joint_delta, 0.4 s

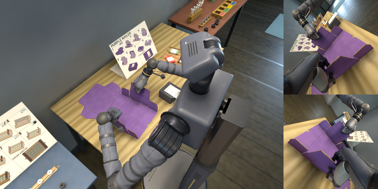R joints 12 37 -20 112 66 -77 -65, 447 -174 113, 26 0 -97, 0 100 0, 0, tips 18 34 107, 20 48 106, 7 45 63, -10 44 57, -22 41 51. L joints 21 34 -35 112 60 -72 -53, 447 97 114, 25 -1 -97, 1 100 0, 0, tips 18 -34 107, 20 -48 106, 7 -45 63, -10 -44 57, -22 -42 51. Torso joints 788. Base. Camera -32 545 1161, 34 -53 -78, -85 -53 0

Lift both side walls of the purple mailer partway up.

R553468427526398449586500t502515490i503486489m500500499r500499499l500501500 L553447438505404428582500t502484489i504515488m500500499r500501499l501501501 B500500500
